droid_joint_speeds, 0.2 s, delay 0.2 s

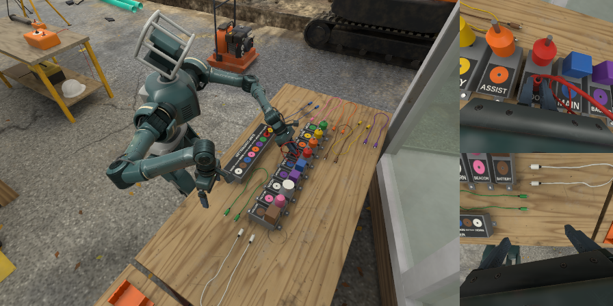R joints 132 75 -111 96 -78 108 -159, 396 -442 237, 0 0 -100, 0 -100 0, 110. L joints 80 13 -86 72 47 -61 54, 657 -1 69, 65 -16 -74, -24 -97 0, 14. Torso joints 370. Base. Camera 644 -888 988, -24 63 -74, 95 31 -4

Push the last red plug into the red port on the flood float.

[0.00, 0.00, 0.00, 0.00, 0.00, 0.00, 0.00, 0.00, -0.01, 0.00, 0.00, 0.00, -0.01, 0.01, 0.01, 1.00, 0.000, 0.000, 0.000, 0.00]
